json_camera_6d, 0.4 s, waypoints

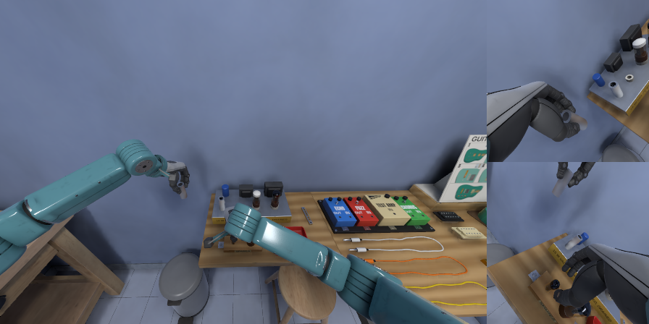R -37 241 561, 1 82 57, -23 -55 80, 38, tips 15 20 124, 24 73 125, 6 73 125. L -224 92 587, 0 82 57, -18 56 -81, 18, tips 15 -30 124, 24 -62 125, 7 -63 125. Base. Camera 608, 0 -82 -57
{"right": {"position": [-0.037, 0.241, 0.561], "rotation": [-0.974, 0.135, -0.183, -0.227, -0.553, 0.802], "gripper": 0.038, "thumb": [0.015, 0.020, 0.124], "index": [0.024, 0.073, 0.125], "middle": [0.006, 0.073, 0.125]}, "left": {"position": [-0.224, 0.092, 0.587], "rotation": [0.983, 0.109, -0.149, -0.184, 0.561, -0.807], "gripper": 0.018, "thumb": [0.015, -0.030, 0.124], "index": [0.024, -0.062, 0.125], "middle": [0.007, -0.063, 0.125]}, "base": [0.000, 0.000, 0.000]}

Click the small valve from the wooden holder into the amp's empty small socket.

{"right": {"position": [-0.037, 0.247, 0.564], "rotation": [-0.974, 0.133, -0.185, -0.228, -0.553, 0.801], "gripper": 0.038, "thumb": [0.015, 0.020, 0.124], "index": [0.024, 0.073, 0.125], "middle": [0.006, 0.073, 0.125]}, "left": {"position": [-0.225, 0.092, 0.587], "rotation": [0.983, 0.108, -0.149, -0.184, 0.561, -0.807], "gripper": 0.003, "thumb": [0.016, -0.039, 0.121], "index": [0.023, -0.057, 0.123], "middle": [0.007, -0.058, 0.123]}, "base": [0.000, 0.000, 0.000]}
